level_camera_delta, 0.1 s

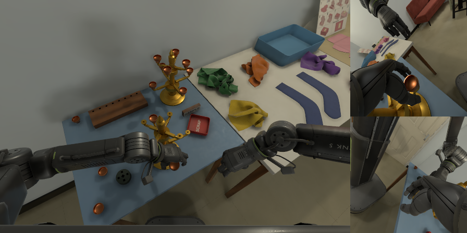R 181 546 167, 0 100 0, -97 0 -26, 20, tips 13 23 105, 20 56 105, 5 56 106, -8 34 55, -18 33 50. L -5 580 201, 0 100 0, -96 0 -28, 55, tips 13 -6 105, 20 -73 106, 5 -73 106, -8 -33 56, -18 -32 50. Base. Head 0 54. Camera 728, 0 81 58, 100 0 0

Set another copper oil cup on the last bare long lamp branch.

R500500500500500500501t500500500i500500500m500500500r500500500l500500500 L500483500500500500499t500500500i500500500m500500500r500500500l500499499 B500500500 E501500
